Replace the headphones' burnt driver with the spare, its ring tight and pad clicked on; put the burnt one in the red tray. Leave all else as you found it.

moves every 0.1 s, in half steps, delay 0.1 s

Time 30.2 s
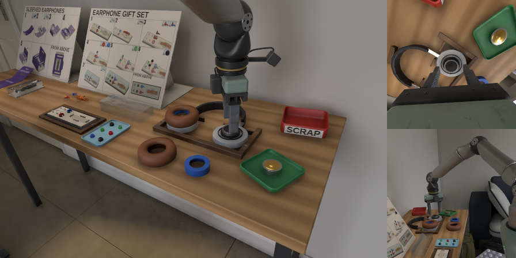C531 R519582382500600500509500400058e459477333

R499516498
R500510500
R500504500
hold
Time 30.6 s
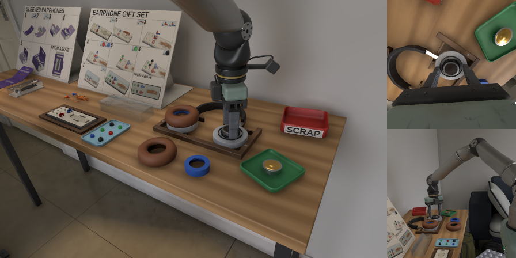C531 R519585382500600500509500400058e460478334

R500500500500500500460
R500500500500500500460
R500500500500500500460
hold
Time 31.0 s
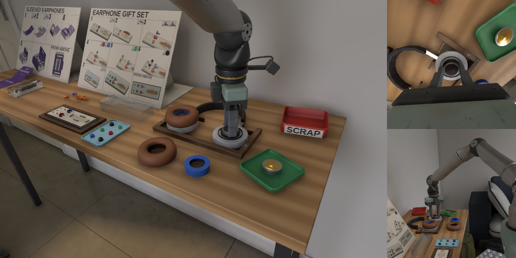C531 R519585382500600500509500400038e460478334

hold
hold
R503484501501500497500
R508466503501500493500
R532462510501500488500
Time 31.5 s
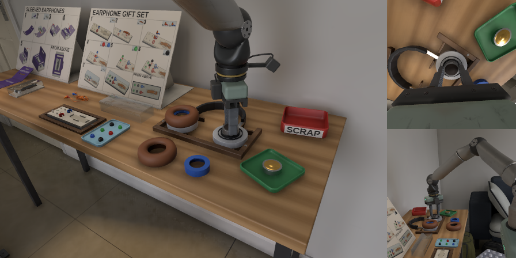C531 R520582382503600500509500400037e459475333

R559468519502502486500
R581482526501502484500
R594492530501500481500
R600500532501500479500
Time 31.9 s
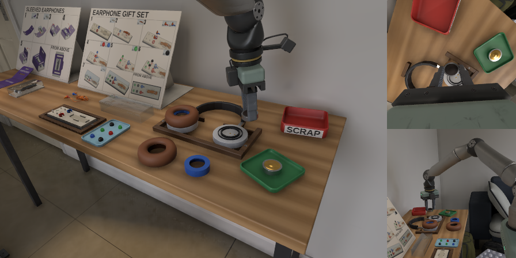C531 R534577387513599501508500400037e460478337

R599500530501502477500
R594500530502502478500
R589500528501500481500
R573502523500500487500
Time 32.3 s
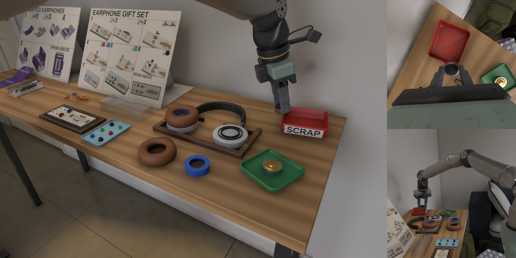C531 R557577395529596502507500400037e465497350

R552504518499500489500
R532506510501500493500
R518506504500500496500
R508504503
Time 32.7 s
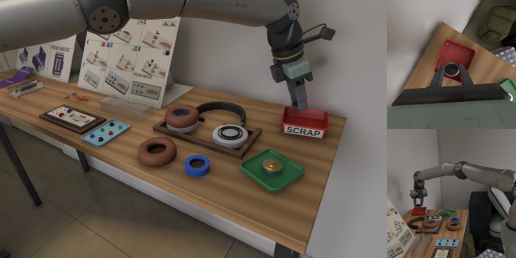C531 R565578397534594502507500400037e465509357

hold
hold
R499502498
hold
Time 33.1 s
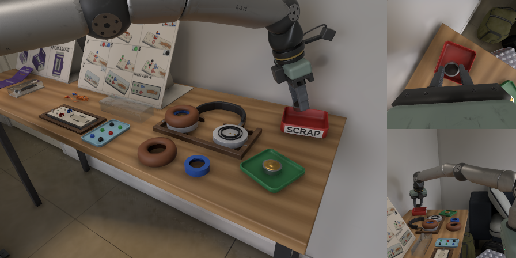C531 R566578397534594502507500400037e465509357

hold
hold
R500508500
R500518500
R501530502
